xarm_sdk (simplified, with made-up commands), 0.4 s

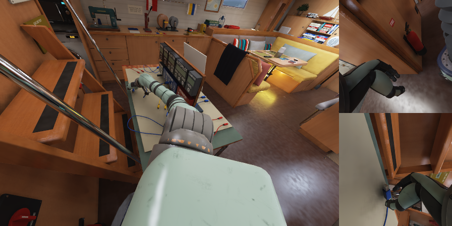R 473 -724 859, 30 -60 -74, 89 45 0, 16, tips 13 19 105, 13 60 105, 5 36 62. L 134 340 510, 0 -1 -100, -98 17 0, 22, tips 12 -22 104, 18 -57 105, 4 -57 105. Base. Head -75 44. Camera 71 -80 1380, 10 -69 -72, -96 -26 11
right.set_servo_cartesian([473.4, -724.0, 859.2, 179.6, 42.1, 116.5])
right.set_gripper_position(168)
right.move_thumb(12.5, 19.5, 104.8)
right.move_index(13.2, 59.8, 105.2)
right.move_middle(5.1, 36.2, 62.3)
left.set_servo_cartesian([134.0, 340.4, 509.6, -179.9, -0.3, -100.0])
left.set_gripper_position(236)
left.move_thumb(12.3, -21.8, 104.2)
left.move_index(17.7, -56.8, 105.1)
left.move_middle(3.5, -56.9, 105.5)
base.move(0.0, 0.0, 0.0)
head.move(-75.1, 44.5)

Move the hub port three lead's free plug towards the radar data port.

right.set_servo_cartesian([472.9, -723.8, 843.8, 179.7, 42.2, 116.5])
right.set_gripper_position(167)
right.move_thumb(12.7, 19.3, 104.7)
right.move_index(13.1, 59.4, 105.9)
right.move_middle(5.0, 36.3, 62.9)
left.set_servo_cartesian([133.8, 340.4, 509.5, -179.8, -0.3, -100.0])
left.set_gripper_position(241)
left.move_thumb(12.4, -21.7, 104.2)
left.move_index(17.7, -57.6, 105.3)
base.move(0.3, 0.0, 0.0)
